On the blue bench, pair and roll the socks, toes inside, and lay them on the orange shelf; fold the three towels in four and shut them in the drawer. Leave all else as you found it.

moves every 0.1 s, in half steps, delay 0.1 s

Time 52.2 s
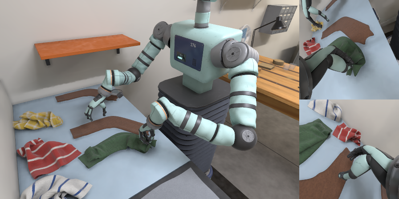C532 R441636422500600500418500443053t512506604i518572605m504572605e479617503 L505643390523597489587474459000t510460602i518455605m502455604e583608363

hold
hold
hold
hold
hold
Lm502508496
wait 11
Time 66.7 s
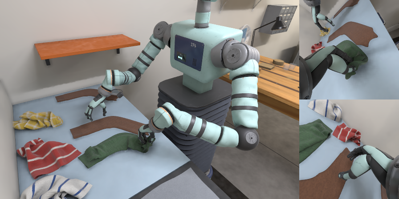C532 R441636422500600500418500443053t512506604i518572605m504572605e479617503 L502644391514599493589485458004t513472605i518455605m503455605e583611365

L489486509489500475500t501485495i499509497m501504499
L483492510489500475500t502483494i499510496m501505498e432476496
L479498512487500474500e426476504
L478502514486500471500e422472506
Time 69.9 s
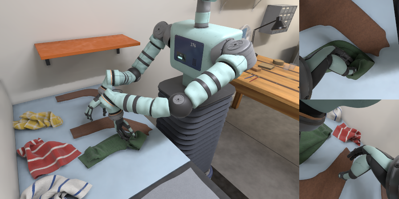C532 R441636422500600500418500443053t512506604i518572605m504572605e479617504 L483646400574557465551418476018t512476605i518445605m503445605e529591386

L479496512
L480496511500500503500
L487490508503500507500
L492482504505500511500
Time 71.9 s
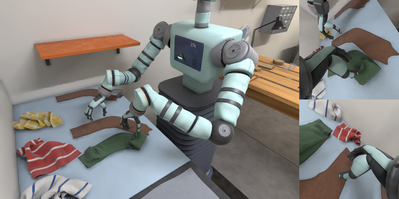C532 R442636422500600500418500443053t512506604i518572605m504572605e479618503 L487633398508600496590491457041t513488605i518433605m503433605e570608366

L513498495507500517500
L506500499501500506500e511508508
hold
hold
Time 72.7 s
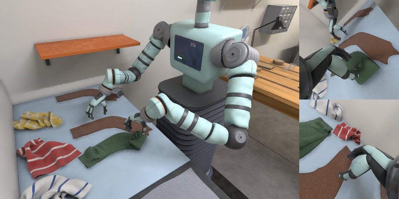C532 R442637429500600500420499440053t512506604i518572605m504572605e480619512 L491635397492600503591509459046t513490605i518432605m503431605e585615370

R502506556500490500500 L518524498509494519500t500497500i500502500
R502506553500490500500 L518526498508494520500t500493499i500505499m500503499
R503504554503492500500 L520524499508494520500t500501500i500501500m500501500
R505504555503492500500 L518524498507496517500t500496500i500503500m500502500
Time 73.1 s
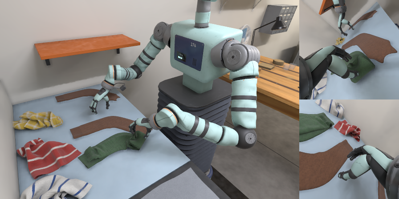C532 R443637440499600499425499434053t512506604i518572605m504572605e481620524 L494640397476597509590525465038t513485604i518435605m503433605e597620377

R511506554500494500500 L513524499505498511500t500501500i500500501
R516508553500496500500 L506524499500498503500t500496500i500502500m500501500
R518508554 L502524501t500501500i500499500m500501500
R518510554500498500500 L502524501
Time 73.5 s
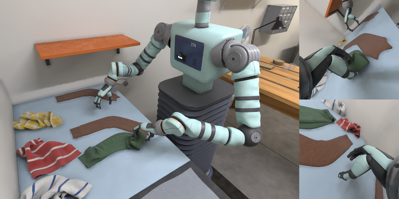C532 R445638453499600500427499431053t512506604i518572605m504572605e485619537 L496645396470595511589532467036t513484604i518436605m503435605e601622380

R519508553500496500500 L502522501i500499500
R517508549 L502520501
R511506530 L500514500
hold
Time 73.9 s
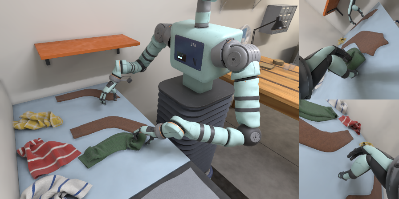C532 R449640464499600500429499430053t512506604i518572605m504572605e489618547 L496649397470595511589532467037t513485604i518435605m503435605e601622381

hold
hold
R500502500 Lm500501500
hold
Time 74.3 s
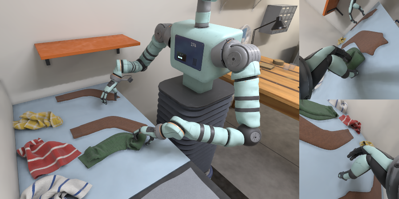C532 R449640464499600500429499430053t512506604i518572605m504572605e489618547 L496649397470595511589532467037t513485604i518436605m504435605e601622381

Li500501500
Lt500502500
hold
Lt500502501m501500501
R500502500
hold
Lt500501500m500501500
L499508502t500495499i500503500m499503499
L497508500t500491498i500506499m499504498
L496508502t501487498i500509499m500505499
R500502500 L496506502500500503500t500493499i500506499
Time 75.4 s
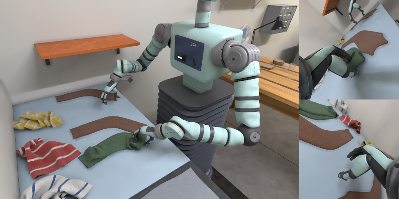C532 R449640464499600500429499430053t512506604i518572605m504572605e489618547 L496650397470595511589532467028t513479604i518439605m503438605e601622381

Lt501491499i500508499m500504500
L500504500t500493498i500508498m500505499e498504506
L497504500t500493498
L497506500500500500500t500494499i499507499m500504500
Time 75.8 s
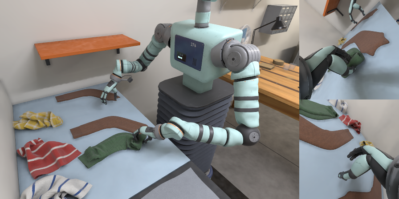C532 R449640464499600500429499430053t512506604i518572605m504572605e489618547 L495650397469594511588533467015t513471602i518444604m504443604e600623382

L499506502m500503500
L499506502500500500500i499506499m500503500
Lt500495498i500507498m500504499
L497508500500500500500t501494498i500507498m500504499
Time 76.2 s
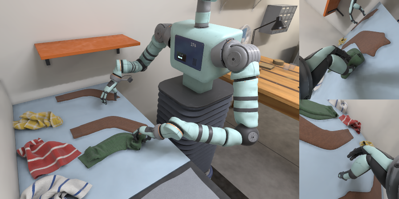C532 R449640464499600500429499430053t512506604i518572605m504572605e489618547 L494650397468594511588534467011t513469603i517446604m504445604e600623383

hold
L497508500500500500500
L497508500i500506499m500503500
L497508500500500500500
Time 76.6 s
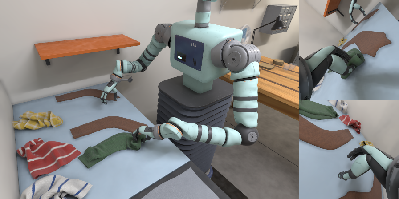C532 R449640464499600500429499430053t512506604i518572605m504572605e489618547 L494650398467594512588535467009t513469602i518447604m503446604e600623383

Li500506499m500503500
Lt501493498m500504499
Li499506498
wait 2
L500498500496500488500
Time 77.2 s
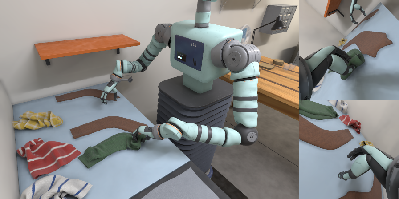C532 R449640464499600500429499430053t512506604i518572605m504572605e489618547 L493650398467594512588535467008t513469603i517449604m503448604e600623383

L498488499493498475500
L497484500490498473500
L497480500490496473500
L496482499492492470500
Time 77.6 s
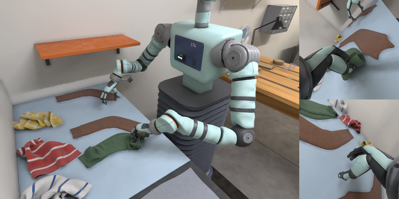C532 R449640464499600500429500430053t512506604i518572605m504572605e489618547 L493645397488599504594513468006t513468602i517449604m503449604e592621378

L493484503490490469500
L490486503490490469500i500506499
L492486501492488467500
L492486501492488467500t501493498m500503500e433480491
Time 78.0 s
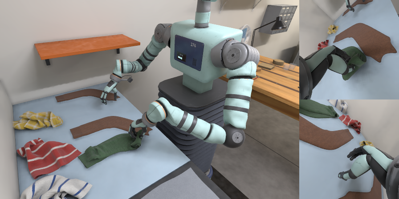C532 R449640464499600500429500430053t512506604i518572605m504572605e489618547 L492643397510600498596490475005t513468603i517450604m503449604e578617374

L490488503492488470500e433478494
L486494502492488473500t501492497i500506498m500503499e437476495
L483500503494490474500t501491497m500503499
L483502503497490476500
